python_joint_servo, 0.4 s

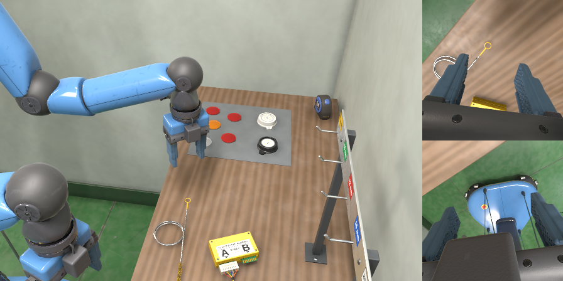R joints -28 21 90 0 -111 28, 500 8 181, 0 0 -100, 0 -100 0, 94. L joints 27 14 92 0 -107 -62, 471 416 139, -1 0 -100, 57 82 0, 60. Torso joints 787. Camera 870 -214 799, -36 68 -63, 88 48 2
right.servo_j([-0.489, 0.371, 1.566, -0.001, -1.937, 0.489])
right.gripper.move(0.094)
left.servo_j([0.472, 0.248, 1.611, -0.006, -1.863, -1.081])
left.gripper.move(0.060)
torso.move(0.787)

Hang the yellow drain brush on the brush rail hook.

left.servo_j([0.414, 0.236, 1.423, -0.002, -1.657, -1.494])
